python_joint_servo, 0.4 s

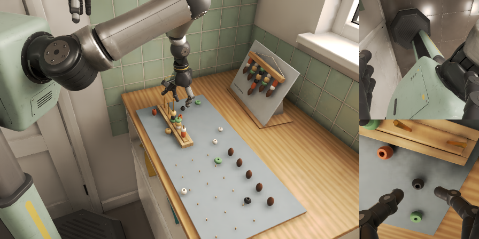R joints -55 134 28 105 -55 14 76, 496 -387 58, -3 -6 -100, 44 90 -6, 44, tips 0 -32 145, 23 99 132, 0 30 146, -23 101 130. L joints 162 -12 -95 82 -65 85 -127, 227 -169 481, -22 3 -98, -82 -55 16, 126, tips 0 76 145, 23 -74 147, 0 -74 147, -23 -74 147. Torso joints 754. Camera -411 -705 728, 73 27 -63, 35 -94 1
right.servo_j([-0.958, 2.337, 0.492, 1.827, -0.955, 0.236, 1.321])
right.gripper.move(0.044)
right.move_thumb(0.000, -0.032, 0.145)
right.move_index(0.023, 0.099, 0.132)
right.move_middle(0.000, 0.030, 0.146)
right.move_ring(-0.023, 0.101, 0.130)
left.servo_j([2.826, -0.203, -1.655, 1.428, -1.139, 1.476, -2.209])
left.gripper.move(0.126)
left.move_thumb(0.000, 0.076, 0.145)
left.move_index(0.023, -0.074, 0.147)
left.move_middle(0.000, -0.074, 0.147)
left.move_ring(-0.023, -0.074, 0.147)
torso.move(0.754)

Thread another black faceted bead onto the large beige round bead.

right.servo_j([-0.976, 2.335, 0.489, 1.823, -0.940, 0.222, 1.316])
right.gripper.move(0.040)
right.move_thumb(0.000, -0.029, 0.145)
right.move_index(0.023, 0.103, 0.129)
right.move_middle(0.000, 0.027, 0.146)
right.move_ring(-0.023, 0.103, 0.129)
left.servo_j([2.826, -0.204, -1.657, 1.427, -1.138, 1.478, -2.209])
